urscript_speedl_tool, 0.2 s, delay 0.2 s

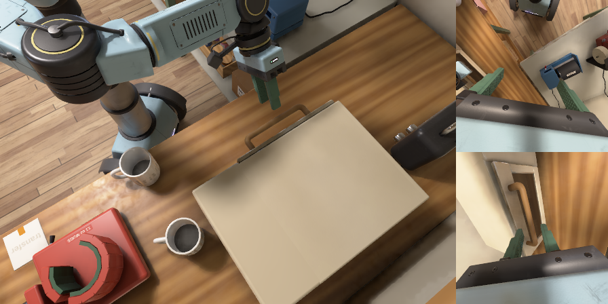R 87 536 333, 30 84 -45, -47 54 69, 36. L 6 354 645, 0 100 0, 20 0 98, 110. Camera 761, -1 93 36, 100 1 0

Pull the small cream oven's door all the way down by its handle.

speedl(in_tool([-0.001, 0.000, 0.083, 0.00, 0.00, 0.00]), a=5) # right
rq_move(172) # right
speedl(in_tool([0.000, 0.000, 0.000, 0.00, 0.00, 0.00]), a=5) # left
rq_move(0) # left
